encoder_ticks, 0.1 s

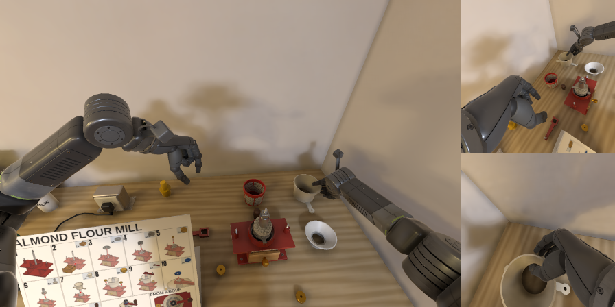R joints 63 20 -74 43 40 -48 126, 708 -216 67, 48 49 -73, 31 -87 -38, 26, tips 15 26 124, 21 67 125, 4 67 125, -13 68 122, -27 70 109. L joints 54 61 -32 130 76 -84 46, 389 199 348, -7 -25 -97, -97 26 0, 17, tips 15 -24 124, 15 -69 126, 6 -43 74, -10 -40 66, -21 -39 60. Torso joints 349. Base. Camera 81 22 692, 75 19 -63, 24 -97 0
2760,2271,1211,2535,2503,1502,3478,26,15,26,124,21,67,125,4,67,125,-13,68,122,-27,70,109,2661,2746,1686,3522,2914,1096,2577,17,15,-24,124,15,-69,126,6,-43,74,-10,-40,66,-21,-39,60,349,0,0,2048

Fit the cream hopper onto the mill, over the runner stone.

2761,2269,1211,2532,2504,1502,3476,23,15,29,124,21,64,125,4,65,125,-13,65,122,-27,67,109,2661,2746,1686,3522,2914,1097,2577,17,15,-24,124,15,-69,126,6,-43,74,-10,-41,65,-21,-39,60,349,0,0,2048
